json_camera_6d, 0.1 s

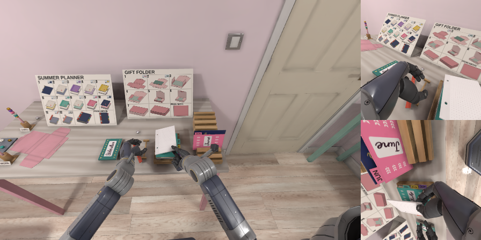R -27 132 675, -64 -46 62, 21 67 71, 0, tips 13 40 124, 23 52 125, 5 53 125, -10 43 56, -22 42 51. L -185 127 699, 43 1 90, 75 55 -36, 30, tips 15 -24 124, 24 -69 125, 7 -70 125, -10 -40 66, -21 -39 60. Base. Camera 664, 0 -71 -70
{"right": {"position": [-0.027, 0.132, 0.675], "rotation": [0.743, -0.582, 0.330, 0.207, 0.669, 0.714], "gripper": 0.000, "thumb": [0.013, 0.040, 0.124], "index": [0.023, 0.052, 0.125], "middle": [0.005, 0.053, 0.125], "ring": [-0.010, 0.043, 0.056], "little": [-0.022, 0.042, 0.051]}, "left": {"position": [-0.185, 0.127, 0.699], "rotation": [0.496, -0.838, -0.228, 0.754, 0.546, -0.364], "gripper": 0.030, "thumb": [0.015, -0.024, 0.124], "index": [0.024, -0.069, 0.125], "middle": [0.007, -0.070, 0.125], "ring": [-0.010, -0.040, 0.066], "little": [-0.021, -0.039, 0.060]}, "base": [0.000, 0.000, 0.000]}

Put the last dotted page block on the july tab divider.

{"right": {"position": [-0.026, 0.136, 0.680], "rotation": [0.781, -0.509, 0.363, 0.149, 0.715, 0.683], "gripper": 0.000, "thumb": [0.020, 0.069, 0.109], "index": [0.020, 0.037, 0.117], "middle": [0.005, 0.039, 0.118], "ring": [-0.011, 0.043, 0.056], "little": [-0.021, 0.041, 0.052]}, "left": {"position": [-0.185, 0.127, 0.699], "rotation": [0.497, -0.838, -0.228, 0.754, 0.546, -0.364], "gripper": 0.030, "thumb": [0.015, -0.025, 0.124], "index": [0.023, -0.069, 0.125], "middle": [0.007, -0.070, 0.125], "ring": [-0.010, -0.040, 0.065], "little": [-0.021, -0.039, 0.059]}, "base": [0.000, 0.000, 0.000]}
